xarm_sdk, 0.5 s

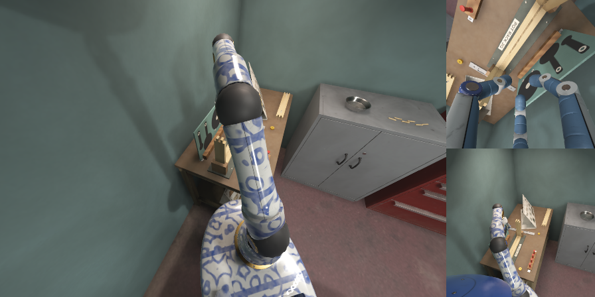R 607 -16 352, 10 -8 -99, 50 87 -2, 32, tips 0 -24 146, 21 12 147, -21 12 147. Base. Camera 14 134 778, 61 -14 -78, -22 -97 0
arm.set_servo_cartesian([606.7, -16.1, 351.7, -179.0, 7.0, 150.0])
arm.set_gripper_position(190)
arm.move_thumb(0.0, -24.0, 146.4)
arm.move_index(20.5, 11.8, 146.8)
arm.move_middle(-20.9, 11.8, 146.7)
base.move(0.0, 0.0, 0.0)

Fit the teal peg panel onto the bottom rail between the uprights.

arm.set_servo_cartesian([607.0, -15.6, 351.8, -179.0, 7.0, 150.1])
arm.set_gripper_position(189)
arm.move_thumb(0.0, -23.5, 146.5)
arm.move_index(20.8, 12.1, 146.9)
arm.move_middle(-20.3, 12.4, 147.0)
base.move(76.7, 101.1, -4.7)
